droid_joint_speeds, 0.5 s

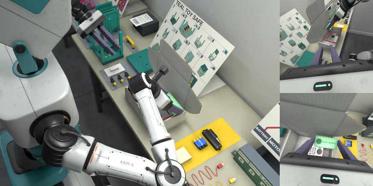R joints 67 44 -66 127 -135 96 71, 504 -165 913, 60 -1 -80, 0 -100 0, 99. L joints 32 54 -9 133 -89 78 -6, 409 133 1012, 36 -70 -61, -89 -46 0, 30. Torso joints 301. Base. Camera 57 -634 1770, 33 53 -78, 85 -52 1

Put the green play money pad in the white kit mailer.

[-0.17, -0.30, -0.32, -0.28, -0.41, -0.17, 0.17, 0.31, 0.00, 0.00, 0.00, 0.00, 0.00, 0.00, 0.00, 0.76, -0.001, 0.000, 0.000, 0.000]
